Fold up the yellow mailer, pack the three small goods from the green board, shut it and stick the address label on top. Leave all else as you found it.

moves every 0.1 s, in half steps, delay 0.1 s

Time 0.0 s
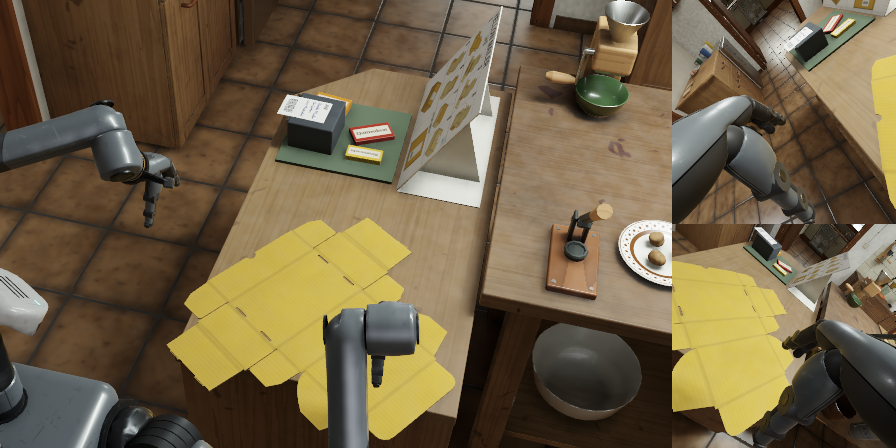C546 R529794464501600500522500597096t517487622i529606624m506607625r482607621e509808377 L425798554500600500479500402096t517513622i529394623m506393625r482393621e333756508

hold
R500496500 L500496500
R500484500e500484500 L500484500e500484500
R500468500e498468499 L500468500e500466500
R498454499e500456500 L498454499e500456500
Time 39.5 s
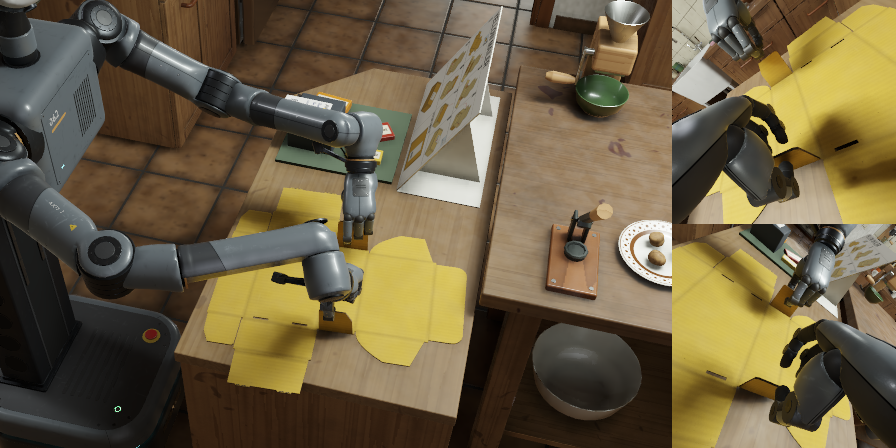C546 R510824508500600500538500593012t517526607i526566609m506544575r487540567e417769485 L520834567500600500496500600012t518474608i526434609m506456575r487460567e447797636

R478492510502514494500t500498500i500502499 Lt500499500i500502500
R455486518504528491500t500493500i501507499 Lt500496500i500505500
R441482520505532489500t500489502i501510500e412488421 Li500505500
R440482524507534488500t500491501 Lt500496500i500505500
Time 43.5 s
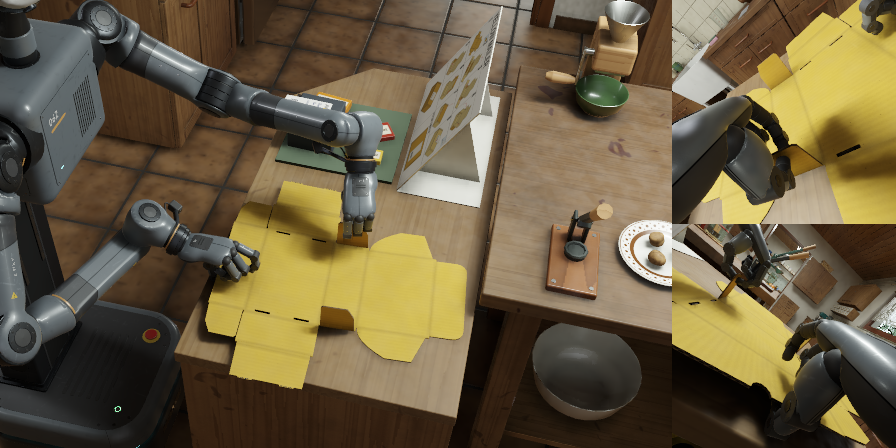C546 R462841539545588487585453476028t517516608i527577609m506544575r487540567e369810478 L520833567500600500496500600000t517466607i524452608m506455564r486457556e447797635

Lt501494498i500506496
Lt500498500i500502499
L500504500t500501500i500499500
Lt500501500
Lt500502500i500498501
Lt500503500i500498501
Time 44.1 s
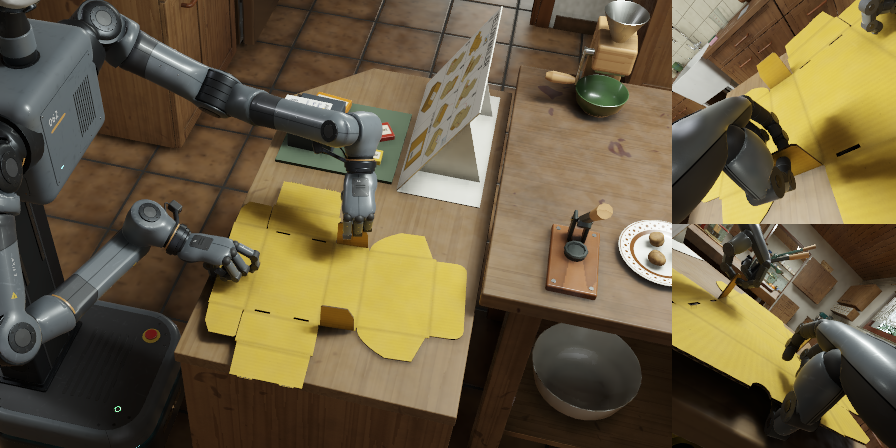C546 R462841539545588487585453476028t517516608i527577609m506544575r487540567e369810478 L520833567500600500496500600000t517467608i524451608m506455564r486457556e447797635

Lt500506500i500492501m500500502r500501502
Lt500510500i501485500m500501506r500501505
Lt500513501i502481500m500500506r500501505
Lt500515504i502481500m500500506r500501505
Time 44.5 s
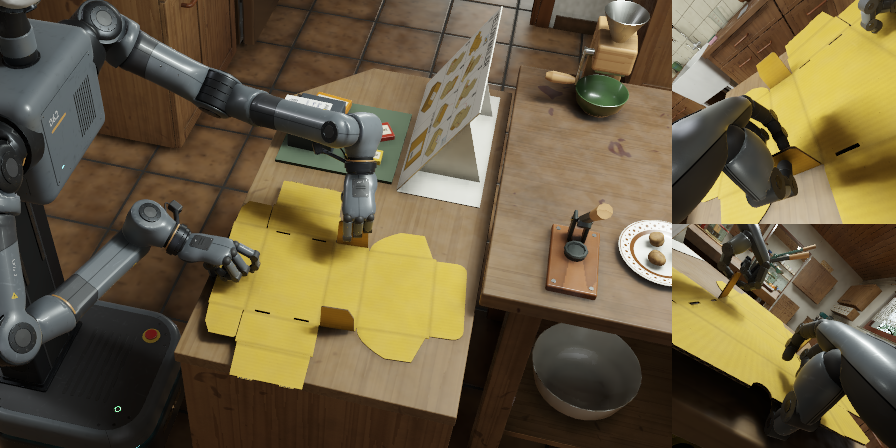C546 R462841539545588488585453476028t517516608i527577609m506544575r487540567e369810477 L520834567500600500496500600008t517473608i525443609m506456566r487458558e447797635

Lt500509502i501488500m500500505r500501505
Lt500503499m500500504r500501504
L500496500t500498497r500501503
L500488500
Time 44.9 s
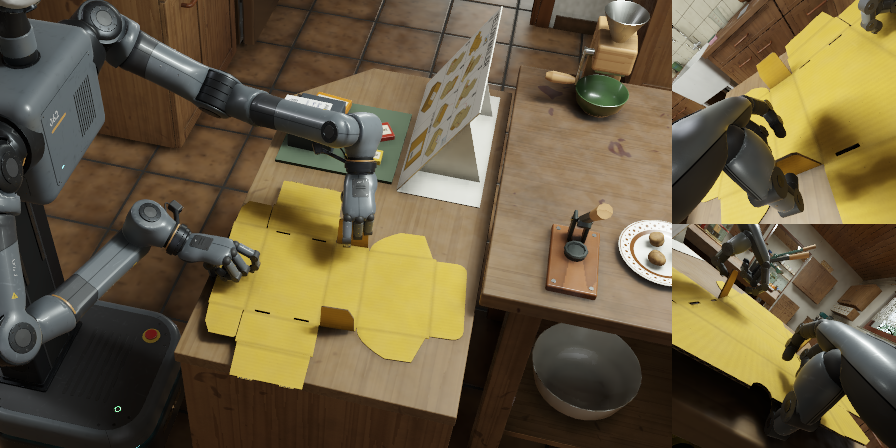C546 R462841539545588488585453476028t517516608i527577609m506544575r487540567e369810477 L520834567500600500496500600029t517486610i527424609m506456573r487459565e447797635

Rt500499501 L498474499m500500501
L482454492499504502500
L462442482500510504500
L438462471500512504500
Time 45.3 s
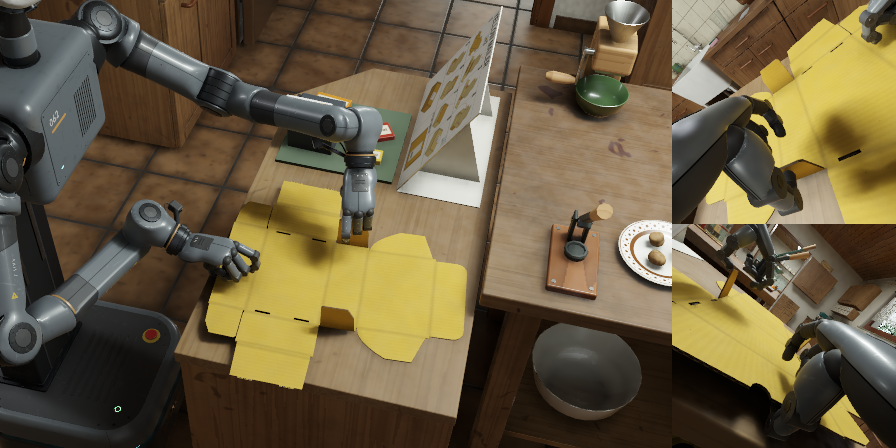C546 R462841539545588488585453476029t517515608i527577609m506544575r487540567e369810477 L518828566500600500498500600027t517484608i527424609m506456575r487460566e447796636

Rt501501499 L423494467500512504500
L425532472500512504500
L442560477500512504500
L469582487501510507500
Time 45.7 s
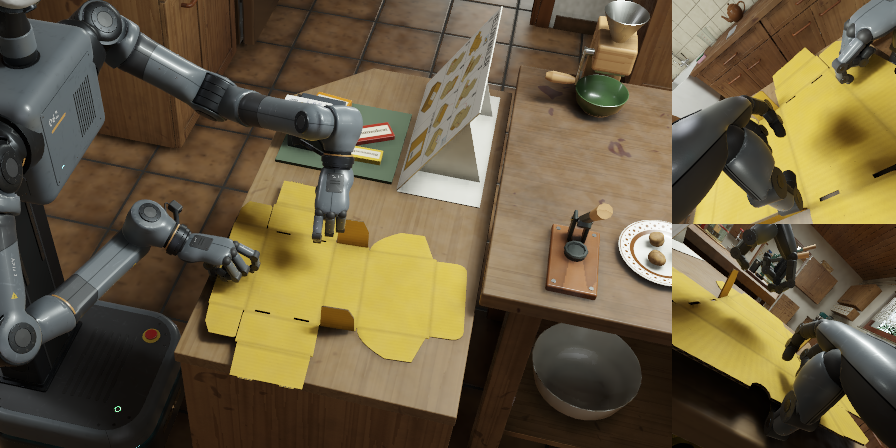C546 R462841539545588488585453476029t518515608i527577609m506544575r487540567e369810477 L504826559497600500507500600027t517484608i527424609m506456575r487460566e444801637

L491588496501510507500
Rt499500500 L500570500
L500544500
L500528500
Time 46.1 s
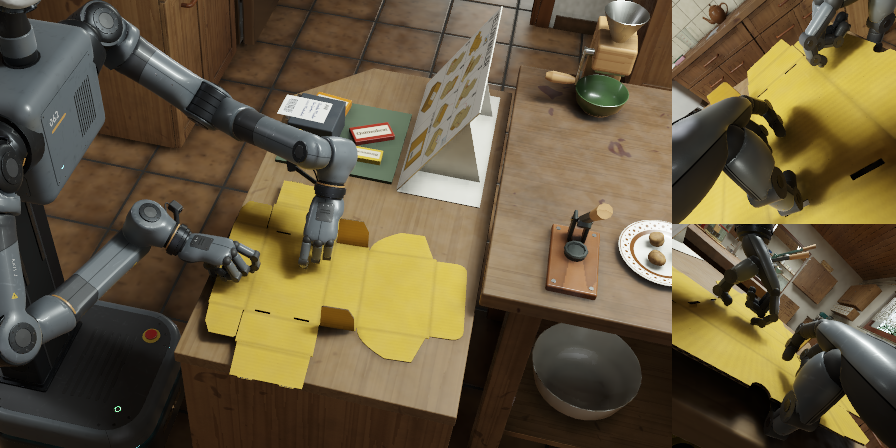C546 R462841539545588488585453476028t518515608i527577609m506544575r487540567e369810478 L500843558493600502513499599027t517484608i527424609m506456575r487460566e441805635

R501498503 L499524502
R510492502500498500500t500501499 L500524500500502500500
R518482503500496500500 L500522500
R528468501 Lt500500501
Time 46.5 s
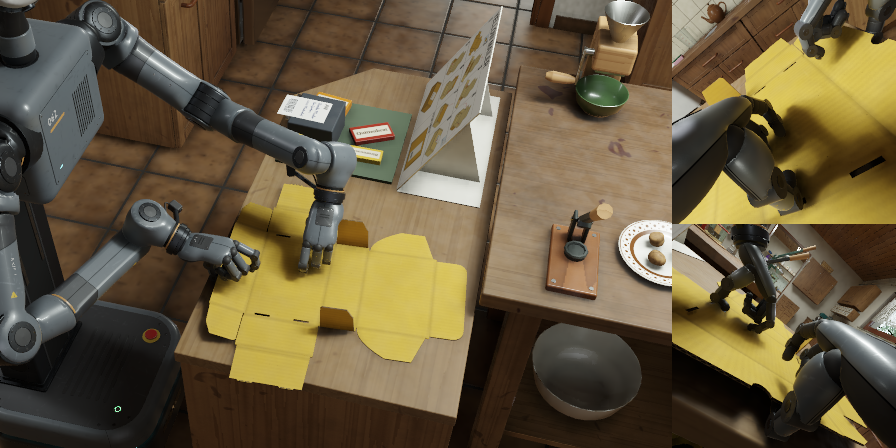C546 R463840540546588488585453476030t516514609i527577609m506544575r487540567e370810478 L500845558494600501514499599027t517484607i527424608m506456575r487460566e440806635

R536458498e531490498 Li500500501
R544458495t502502498e538488499
R551466492499500502500e538490503
R559478490t502503498e538492508
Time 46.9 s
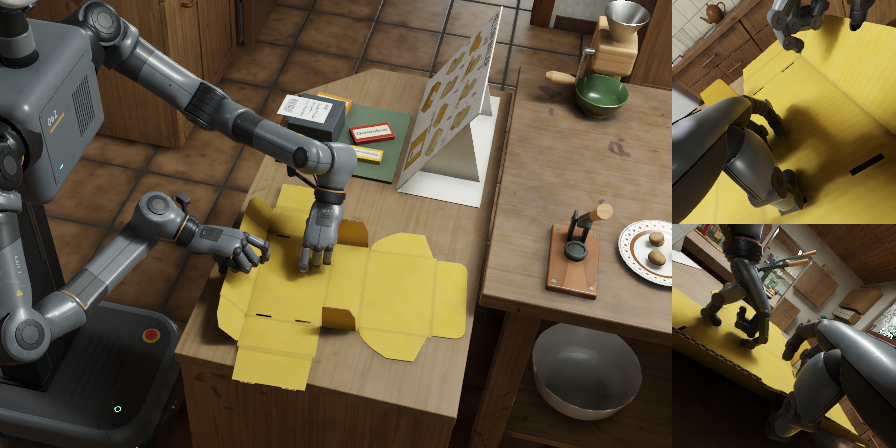C546 R469833539546588488585452477029t516515608i527577609m506544575r487540567e375808477 L500845558494600502514499599027t518483607i527424608m506456575r487460566e441805634

R560486491e537494509
R556500491t502502499e531496509
R551508493e526498511 Li500500502
R540514493e518500510
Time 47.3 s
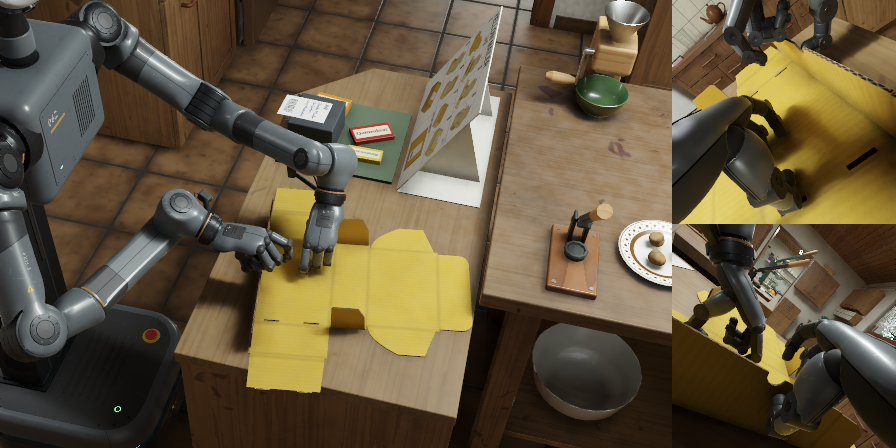C546 R480831537545588488585453478027t517516607i527577609m506544575r487540567e382807479 L500845557494600501514500599026t516482607i527424608m506456575r487460566e441806634

R530516496e512500507 Lt501502502i500499502
R518512494t501500500
hold
Rt500499500 Lt502502502
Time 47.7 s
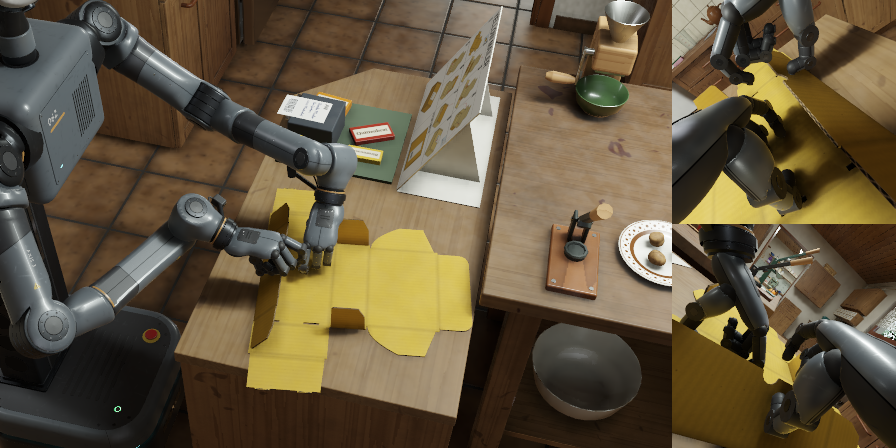C546 R486833536545588488585453478027t518517607i527577609m506544575r487540567e385807480 L500845557494600501514500599026t516483607i527425609m506456575r487460566e440805634

hold
R503504499t499497502i500502502 Lt502505503i500496502
R494498498501494507500t499490510i501508509 Lt502513510i501488509
R486492498502486512500t499487513i501509511 Lt502521516i501483516
R482490497503482514500t499488511 Lt503520514
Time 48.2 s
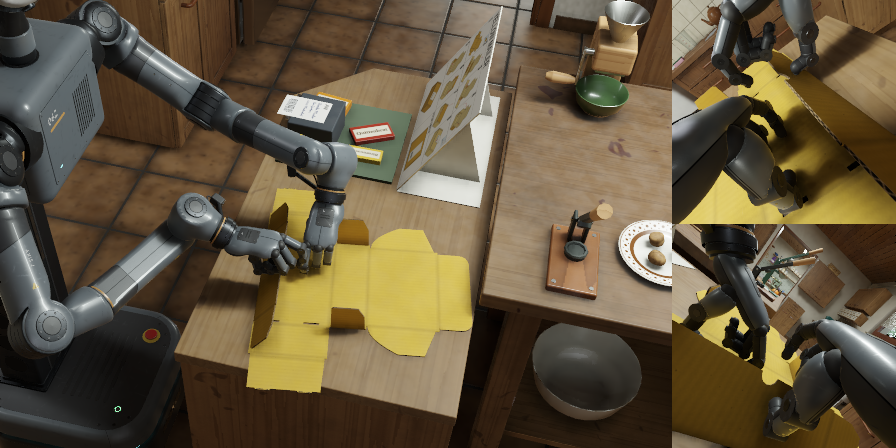C546 R485831536543590490587456480037t518510614i527583616m506544575r487540567e384806479 L500844557494600500514500599027t517483611i527422614m506456575r487460566e441805634

R484492497503482514500t500494505i500502503 L498536510503498503500t503520508i501491508
R483496495500482515500 L501540513t504521502i500497501
R476496494501480513500t500502500 L501532518t504521500i500502499
R471494496501480513500t500503500 L500522520t504524499
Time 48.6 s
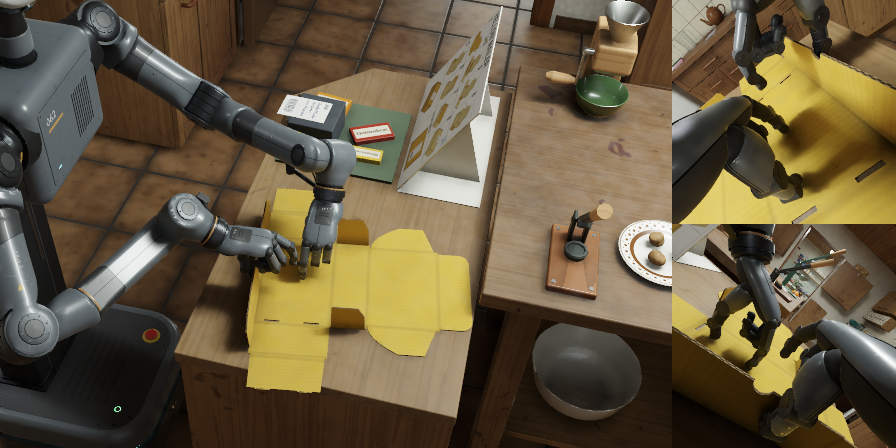C546 R479829535535594497593465492049t517500621i527587621m506544575r487540567e381800473 L500841555495600502515499599035t517484622i528409625m506456575r487460566e442804633

R468488493499480513500t500504499 L499510517t500512501i500504501
R463466475497478516500e469422450 L494492508497498501500t498499500i499507501m500500497r500500498
R457446453497474518500t499502499 L485472500497500497500t498493500i500506501r500500497
R443460434496472520500 L461466494495500491500t498500500i500499499m500500501r500500501
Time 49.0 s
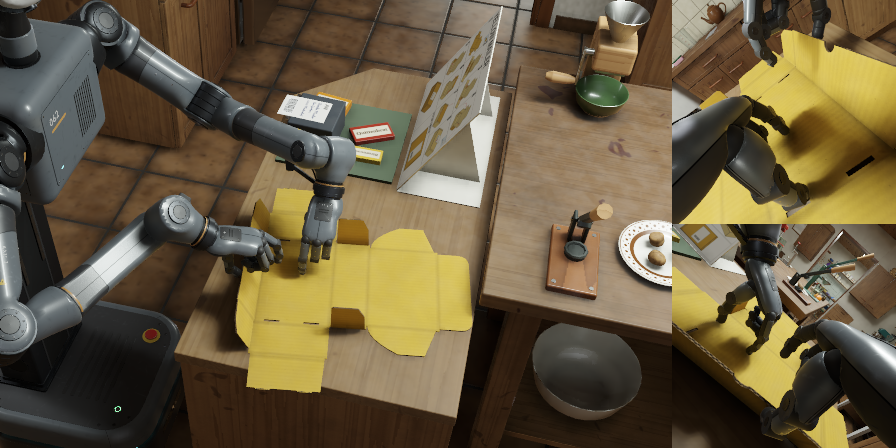C546 R471824532525597501596475508044t518505620i527587621m506544575r487540567e375789465 L499840558494600502514499599042t518494623i527414625m506456573r487460565e441805635

R432488421496472520500 L436478497497500488500t499504500
R427506416496472520500 L424494500497500488500
R431512418495472522500 L429506502497500488500
R434514420495472522500 L450520505499500491500
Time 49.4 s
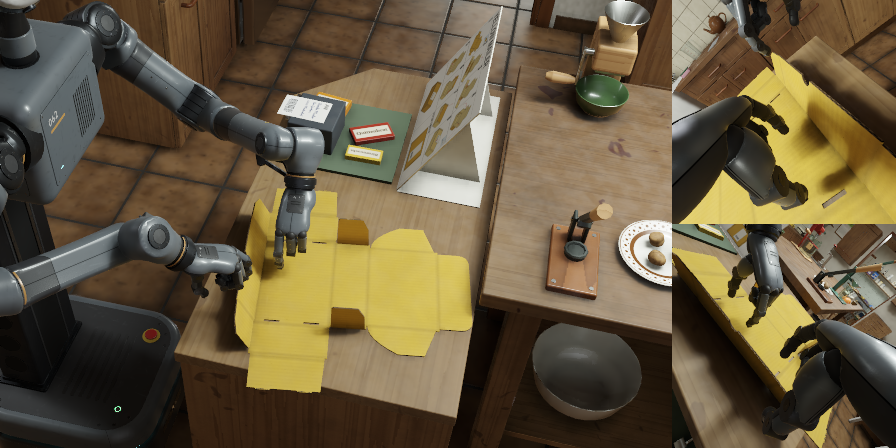C546 R456822516511599501595489530044t517505620i527587621m506544575r487540567e358760457 L485836557503600499514500599046t517496623i527411624m506456575r487460567e434812642

R439512424496474520500 L472528503500500496500
R460506450497484512500 L488530503
R486502481500494504500 L497526503
L500516500500500500500
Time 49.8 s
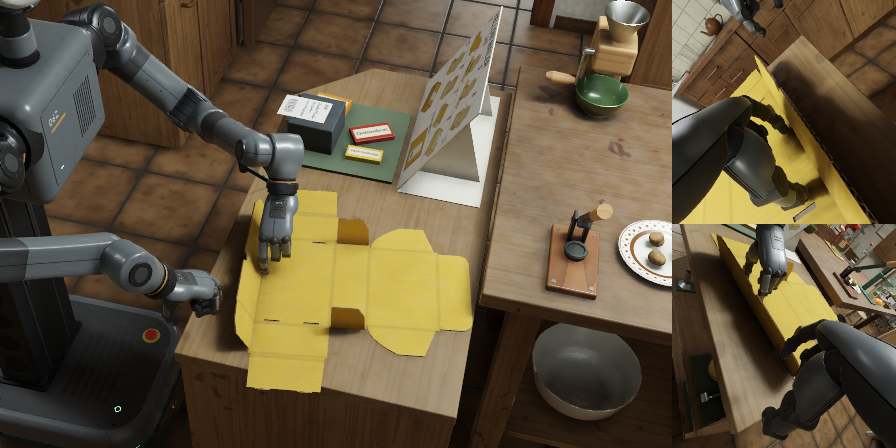C546 R445823503501600500590499544044t517505620i527587621m506544575r487540567e349738461 L480841557507600499514500599046t517496623i527411624m506456575r487460567e428817646

L501516503
hold
Lt501500500
hold
Lt501500499i500500499
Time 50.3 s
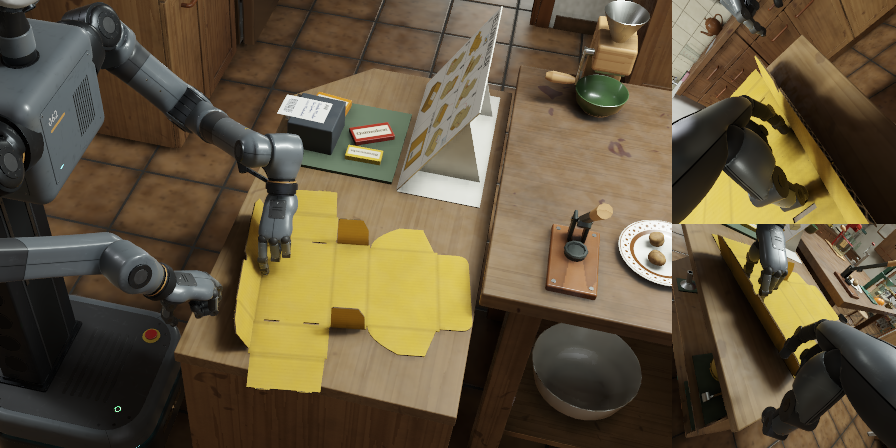C546 R445823503500600500590500544044t517505620i527587621m506544575r487540567e349738461 L480841557507600499514500599047t516497623i527411624m506456575r487460567e428817646

R503502499
R504502500
Lt501499500
Li500501501
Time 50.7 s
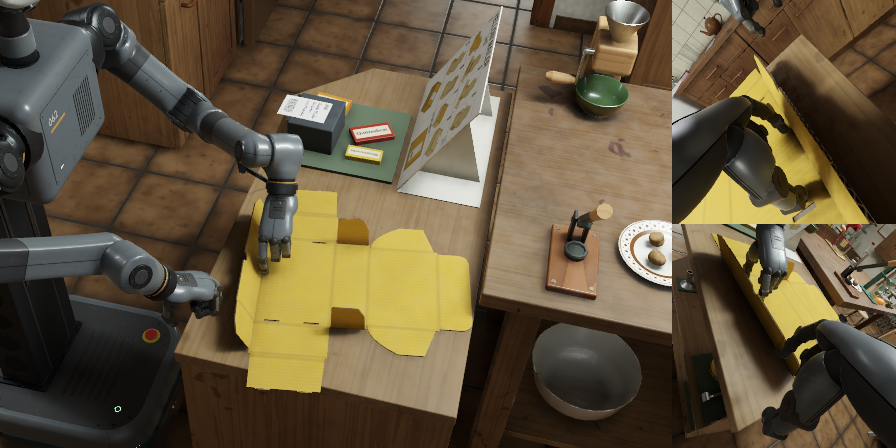C546 R445823503500600500590500544044t517505620i527587621m506544575r487540567e349738461 L480841557507600499514500599047t516497622i528410623m506456575r487460567e428817646

Lt501499501
hold
R508512492500498500500
R517532481500492500500 Li500501500
R525548472499488502500
R529552469499486502500
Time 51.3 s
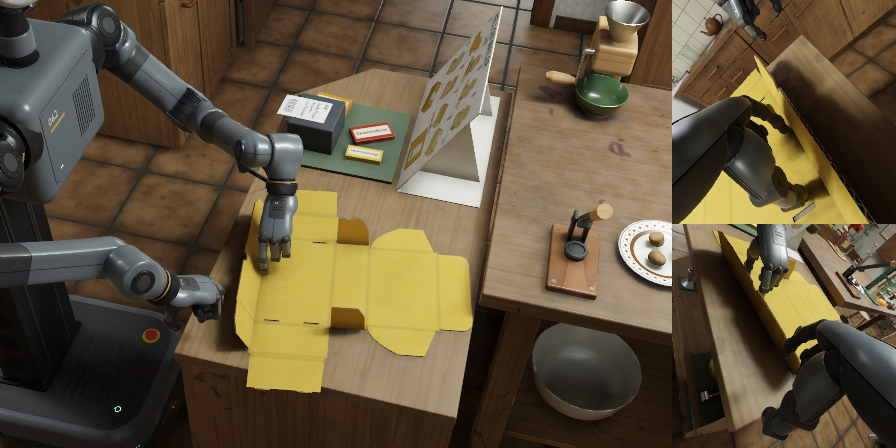C546 R447826501500600500589500546044t517505620i527587621m506544575r487540567e350742460 L480841557508600499514500599047t516496622i527410624m506456575r487460567e428817646

R528552475500490500500
R524550489500496500500 L501516503t502499500i500501500
R529534493500504500500
R544502488500516500500 Li500502501
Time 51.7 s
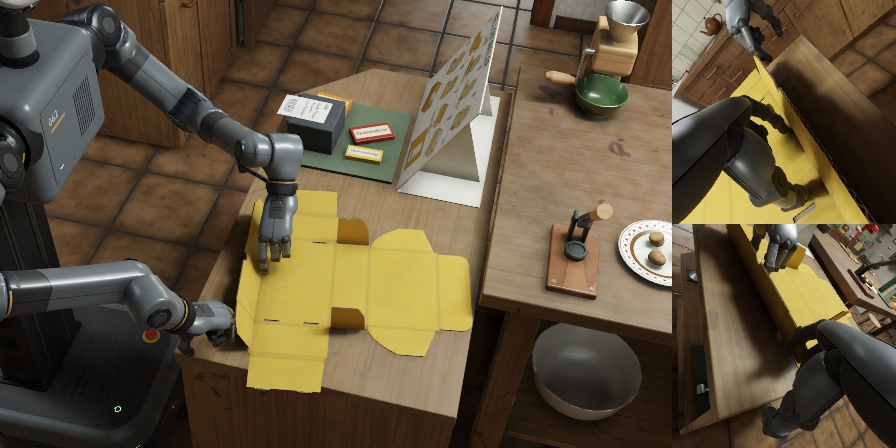C546 R451836496500600500585500552044t517505620i527587621m506544575r487540567e356754457 L480841557507600499514500599047t516497623i527411624m506456575r487460567e428817646

R557480490498526499500
R561476500498530499500
R556482516500534500500
R550486530500536500500
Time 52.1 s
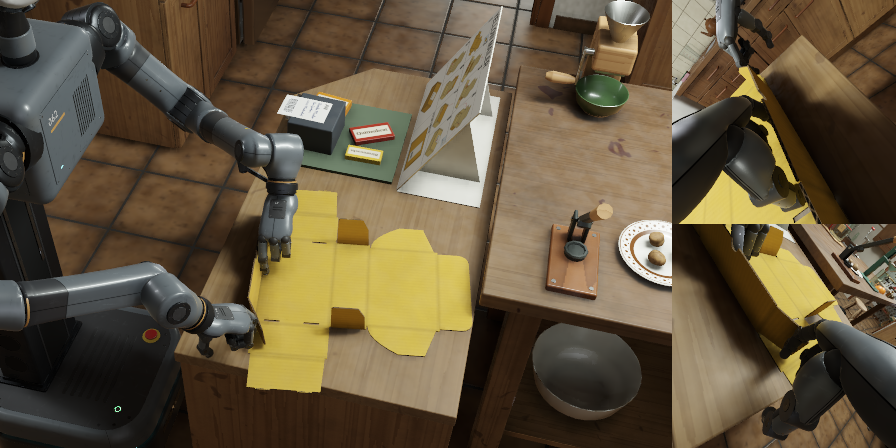C546 R462836495500600500593500538043t517505620i527586621m506544575r487540567e361761457 L480841557508600499514500599046t517496622i527411624m506456575r487460567e428817646

R536484542498536499500e534540506
R516482548499538497500 Li500502500
R499480552501538498500
R486484548500536500500i500501501
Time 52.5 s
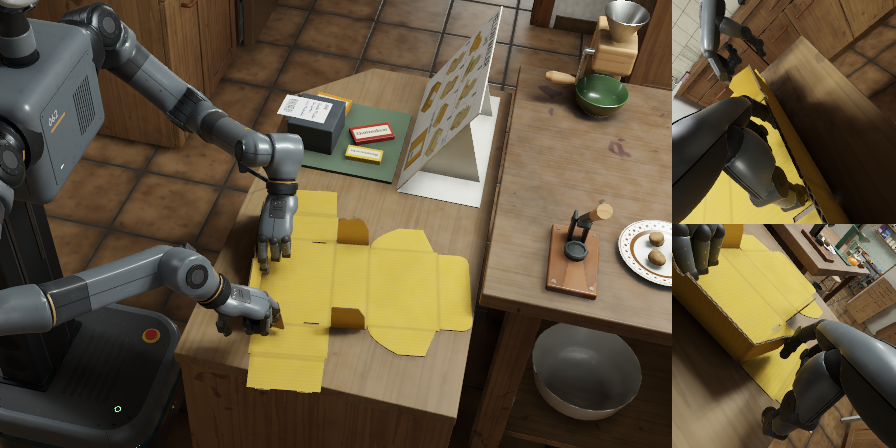C546 R470832503500600500599500511043t517505620i527586621m506544575r487540567e368770458 L480841557507600499514500599046t517496622i527411624m506456575r487460567e428817646

R484486541500536500500
R487490536500536500500i500501500 Li500502500
R491494527500530500500
R496498514 Lt502498500
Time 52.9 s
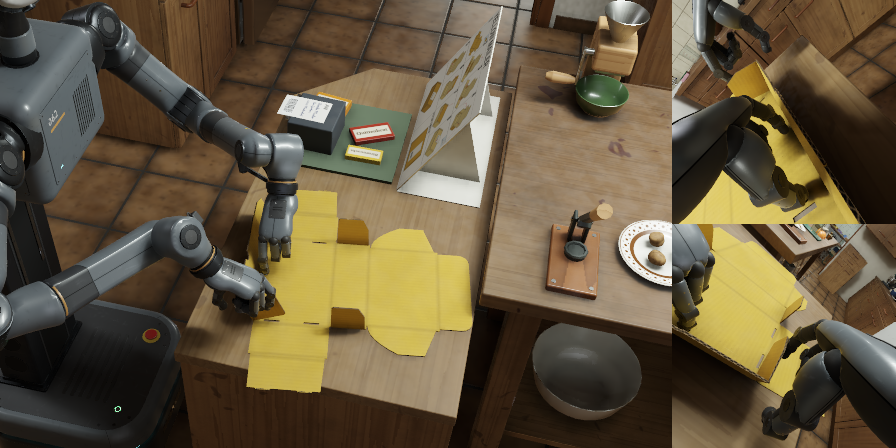C546 R467829512500600500599500483044t517505620i527587622m506544575r487540567e372777460 L480841557507600499514500599047t517497622i527411624m506456575r487460567e428817646

R500502504
hold
Lt502498500
Lt502497500
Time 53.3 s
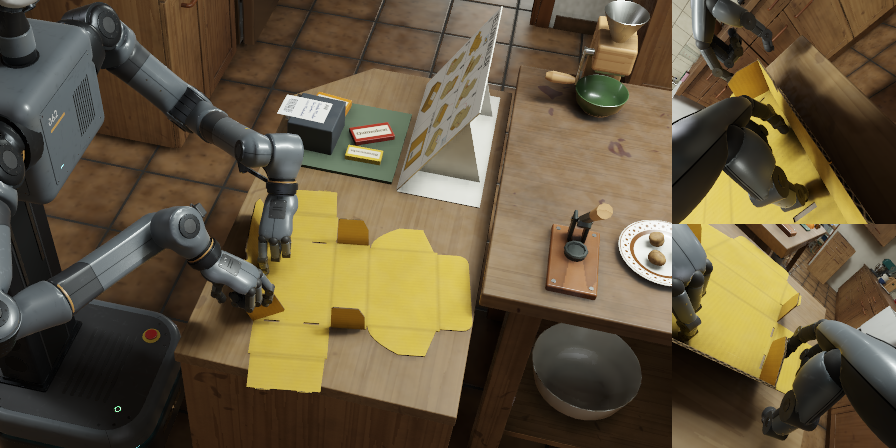C546 R466828514500600500597500477044t517505620i527588621m506544575r487540567e373779461 L480841557508600499514500599046t517496623i527411624m506456575r487460567e428817646

R503504503t501505494i500495493
R507508509500498500500t501505493
R511512516500494500500t500504493i500495493 Li500503499
R512512518500494500500t500504493i500495493 Lt502496501
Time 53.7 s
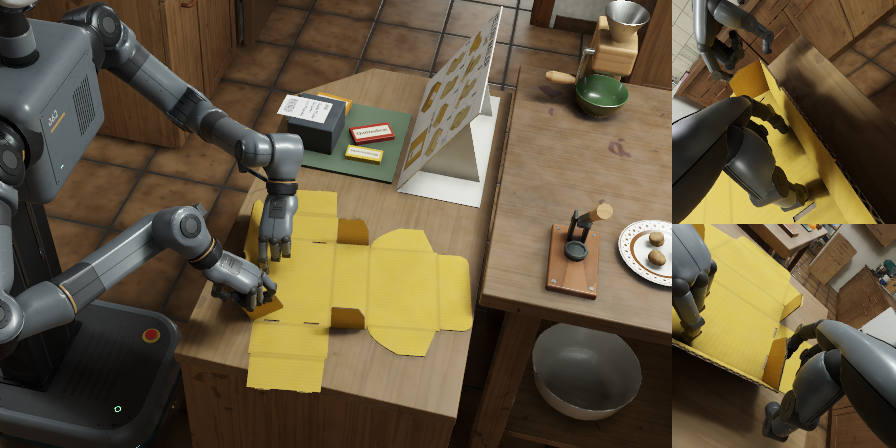C546 R466829515500600500597500478038t517509615i527583616m506544575r487540567e374780461 L480841557508600499514500599046t517496622i527410624m506456575r487460567e428817646

R512512518500494500500t500505494i500495495 Li500503500
R512512518500494500500t500505496i500495497
R512512518500494500500t500505498i500496499 Li500500501
R512512518500494500500t500501500i500499499m500500499
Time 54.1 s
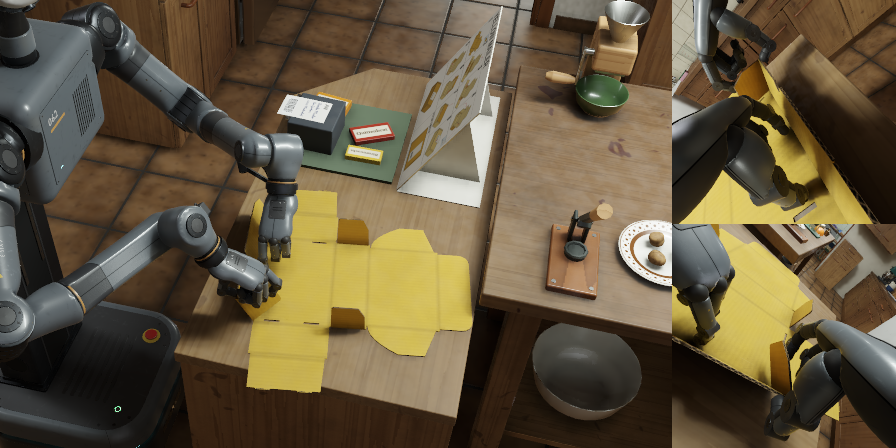C546 R469832519500600500598500483028t517515608i527576609m506544575r487540567e377783463 L480841557508600500514499599045t517496623i527413623m506456575r487460567e428817646

R512514518500494500500t500503500i500497499m500500498r500500498
R512514518500494500500t501506500i500495499m500500497r500500497 Li500499500
R511510516i500494499m500500497r500500497
Rt501508498i500493498m500500497r500500497 Li500498500
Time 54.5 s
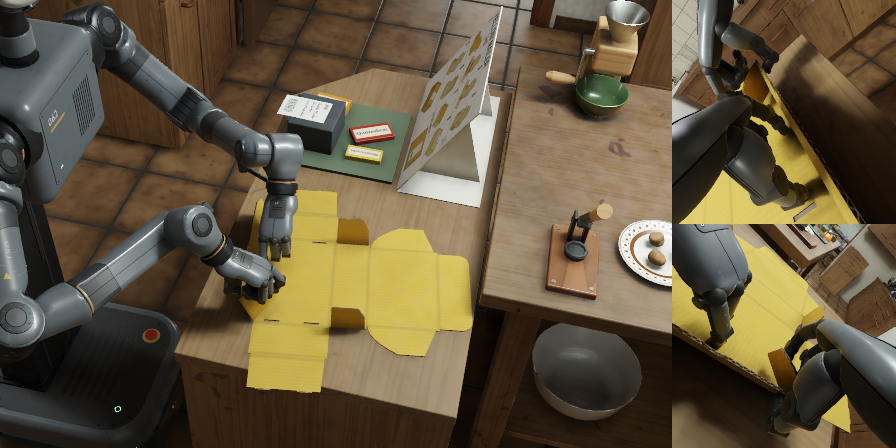C546 R471834523500600500599500487022t517519608i526572608m506544573r487540565e380786465 L480841557508600499514500599045t517496623i527413624m506456575r487460567e428817646

Rt500507498i499494499m500500497r500500497
Rt500507498m500500497r500500497
Rt501507499i500497500m500500497r500500497 Li500497500
Rt501506499i500497500m500500497r500500497 Lt502497500
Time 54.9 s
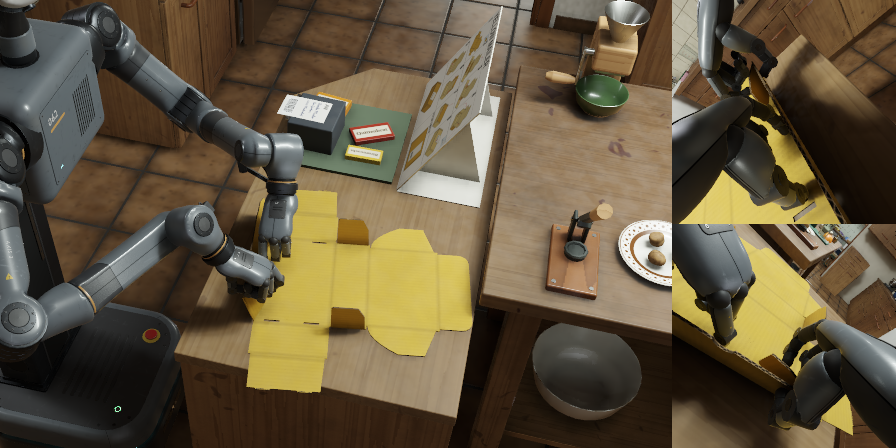C546 R471834523501600500599499487014t517525607i526565607m506545570r487540561e380786465 L480841557508600499514500599045t517496623i527413624m506456575r487460567e428817646

Rt501506499i500496500m500500497r500501497
Rt501506499i500496500m500500497 L503502499500500500500i500497500
Rt501506499i500496500m500500497 Li500496500
Rt501506499i500496499m500500497r500501499 Lt501500500
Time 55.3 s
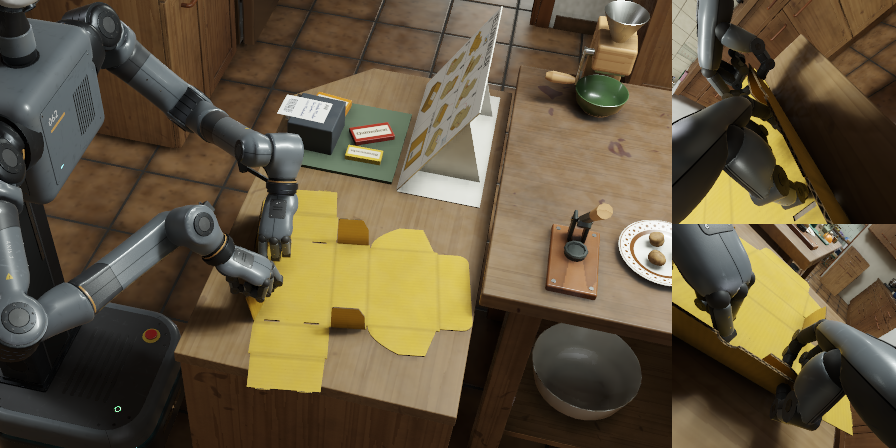C546 R471834523501600500599499487006t518530606i525561607m506545566r487541558e380786465 L480841557508600500514499599044t518494623i527410624m506456575r487460567e428817646

Rt500505499i500496499 Lt499502500i500500501
Rt500505499i500496499r500501499 Li500502500
Rt500503500i500497500r500501499 Lt499502500
Rt500501500i500500501 Lt499502499
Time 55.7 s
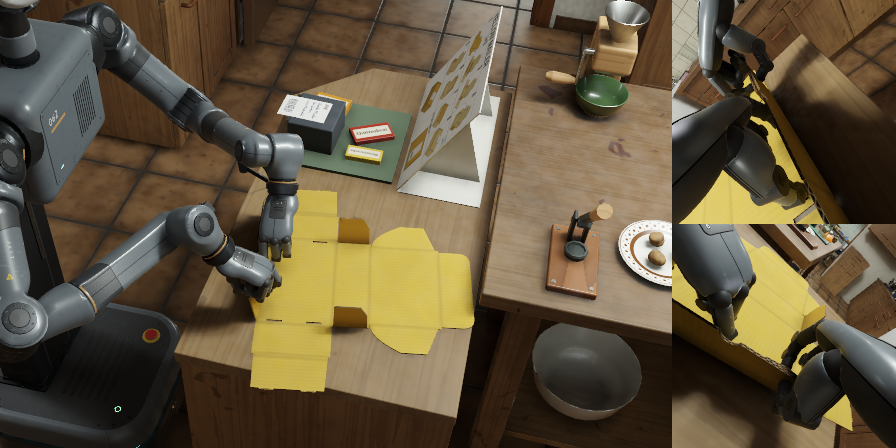C546 R471835523500600500599500487001t518534606i525557606m506545563r487542557e380786465 L480841557508600499514500599045t518495623i528410624m506456575r487460567e428817646

Ri500500501m500500501r500500501 L499504502i500501500
Rt500502500i500499500 L499512502499500502500t499502499
R500504500t500502500i500499500 L499518502t499501500i500501500
Ri500498500m500500501 L498518504499500502500
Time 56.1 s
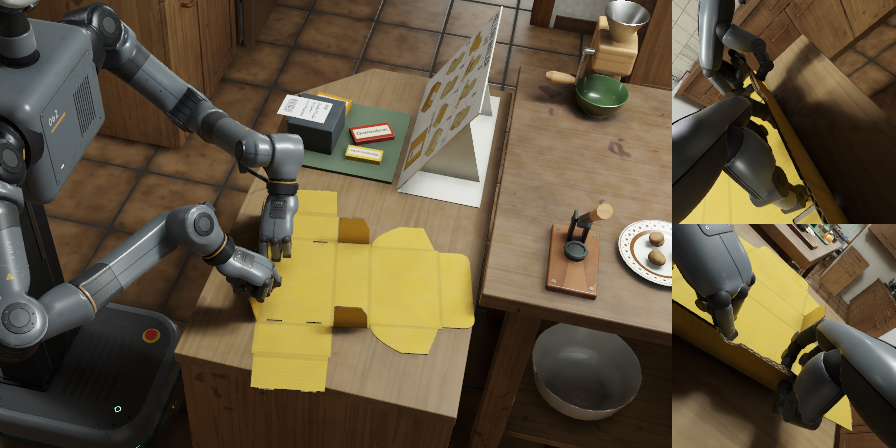C546 R471834523501600500599499487001t518533606i525557607m506545564r487542557e380786465 L480841557507600499513500599047t517497622i527411624m506456575r487460567e428817646

Rt500502500r500500501
R503504499499498502500t500503499i500498499 L501518503
Rt500504499i500497499r500500499
Rt501505498i500496498m500500499 Lt501500501
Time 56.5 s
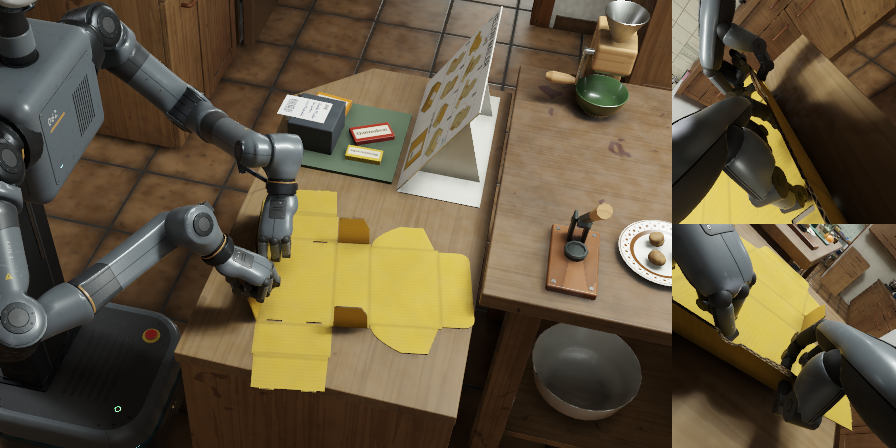C546 R471834523500600500599500488001t517533607i525557608m506545565r487542558e380786465 L480841557507600499513500599046t516496622i527411624m506456575r487460567e428817646

Rt501504499i500497499r500500499
Rt500501500i500499500m500500499r500500501
Rt500499500i500501500m500500501 Lt502501500
Rt500498500i500502500m500500501
Rt500498500i500503500
Rt500497500i500503500
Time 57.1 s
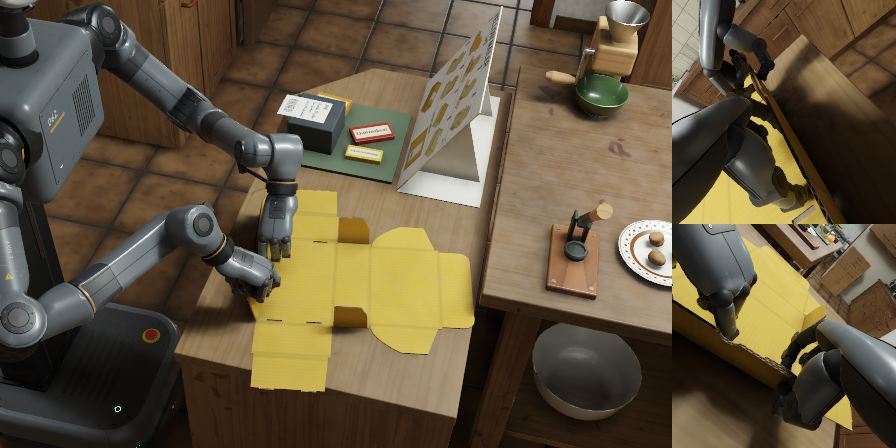C546 R471835523500600500599500488003t517532607i525558608m506545565r487542558e380786465 L480841557507600499513500599046t516497622i527411624m506456575r487460567e428817646

Rt500494501i501507500m500500502r500499502
Rt500488500i501514500m500499505r500499505 Lt502500501
Rt500484500i502519501m500499507r500499505
Rt500486499i501512501m500499507r500499505 Lt503500501i500500501
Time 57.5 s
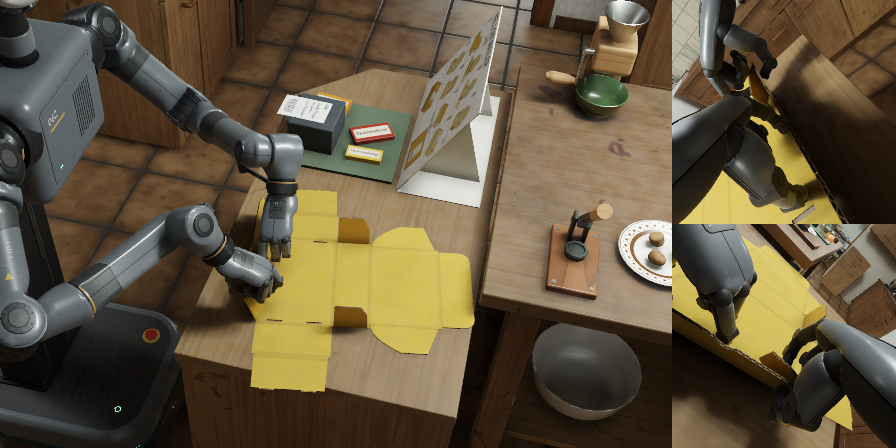C546 R471835523500600500599500488015t517524608i526566608m506544566r487541560e380786465 L480841557507600499513500599046t516497622i527411624m506456575r487460567e428817646

Ri500503501m500500507r500499504
Rt500499500
Rt500502499m500501504
Rt500503499m500500501 Lt503501500
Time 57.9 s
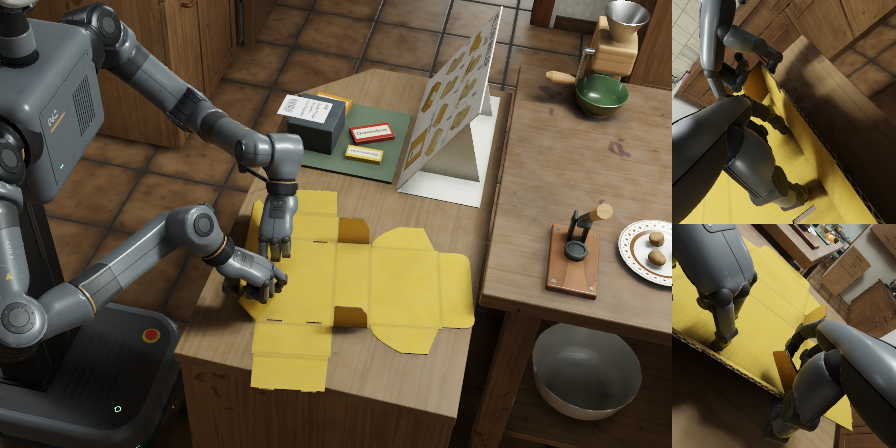C546 R471835523500600500599500488031t517513608i527577609m506544575r487540566e380786465 L480841557507600499514500599046t516496623i527412624m506456575r487460567e428817646

Rt500504500i500497499m500500498
Rt500506499i500494498m500499497r500500497 Li500499500
R504498502t500507499i499493498m500499497 Li500499499
R502488501t500504500i500497500m500500497r500500497
